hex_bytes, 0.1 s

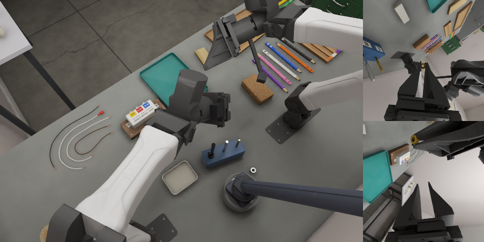R 56 555 432, -91 27 -31, -3 -80 -60, 23. L 62 602 355, 63 57 53, -5 -65 76, 12. Camera 1557, -2 90 44, 100 3 0

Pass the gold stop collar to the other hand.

7CF7E67F98127D4812B1D7B07A284A9098D987DE3C
